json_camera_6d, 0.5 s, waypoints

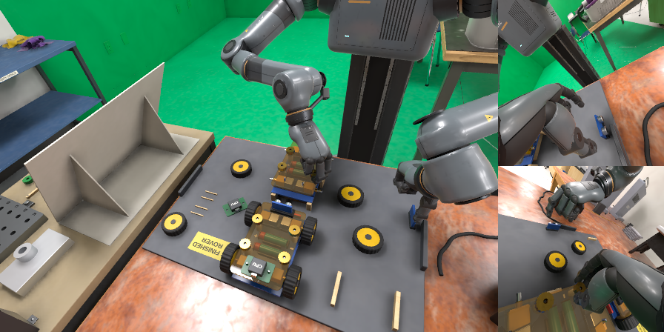R 170 16 696, 12 71 69, 31 63 -71, 14, tips 12 30 123, 25 61 125, 6 61 124, -13 42 57. L 358 74 597, 13 69 71, -15 72 -68, 45, tips 17 -4 123, 27 -88 125, 6 -44 75, -13 -40 66. Camera 595, -12 -71 -69
{"right": {"position": [0.170, 0.016, 0.696], "rotation": [0.942, -0.301, 0.149, 0.314, 0.633, -0.707], "gripper": 0.014, "thumb": [0.012, 0.030, 0.123], "index": [0.025, 0.061, 0.125], "middle": [0.006, 0.061, 0.124], "ring": [-0.013, 0.042, 0.057]}, "left": {"position": [0.358, 0.074, 0.597], "rotation": [0.981, 0.020, -0.193, -0.148, 0.720, -0.678], "gripper": 0.045, "thumb": [0.017, -0.004, 0.123], "index": [0.027, -0.088, 0.125], "middle": [0.006, -0.044, 0.075], "ring": [-0.013, -0.040, 0.066]}}

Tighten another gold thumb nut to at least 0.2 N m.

{"right": {"position": [0.169, 0.016, 0.697], "rotation": [0.985, 0.007, -0.175, -0.129, 0.703, -0.700], "gripper": 0.000, "thumb": [0.024, 0.063, 0.109], "index": [0.023, 0.042, 0.117], "middle": [0.006, 0.045, 0.116], "ring": [-0.013, 0.042, 0.057]}, "left": {"position": [0.357, 0.074, 0.597], "rotation": [0.981, 0.014, -0.192, -0.143, 0.718, -0.681], "gripper": 0.045, "thumb": [0.017, -0.004, 0.123], "index": [0.027, -0.088, 0.125], "middle": [0.006, -0.043, 0.075], "ring": [-0.013, -0.040, 0.066]}}
